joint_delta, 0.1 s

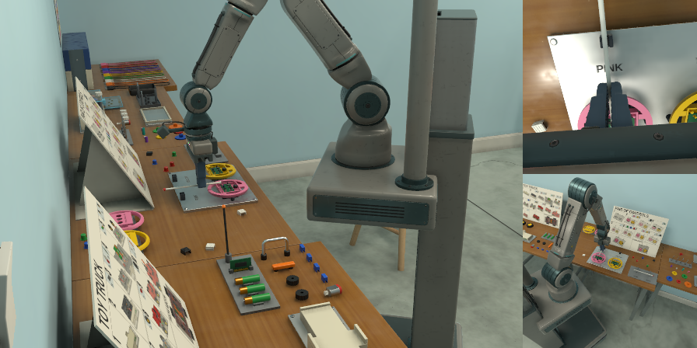R joints -13 29 11 121 -10 30 1, 454 162 50, 0 0 -100, 51 -86 0, 3. Torso joints 471. Base. Camera -94 1601 674, 24 -90 -37, -97 -25 -3

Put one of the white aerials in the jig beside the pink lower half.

R499504499502500493502497 B500500500
